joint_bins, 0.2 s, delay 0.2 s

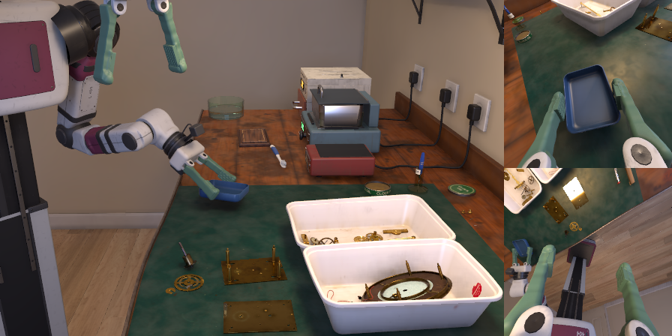R joints 112 4 8 -156 114 -157, 526 27 380, 0 0 -100, 0 -100 0, 100. L joints -34 0 136 -9 -51 -163, 309 352 50, 76 28 -59, 37 -93 4, 76. Torso joints 850. Camera 1090 -343 488, -65 67 -36, 72 70 0

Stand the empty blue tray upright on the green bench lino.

124 128 138 128 134 130 255 126 126 124 128 135 127 178 128
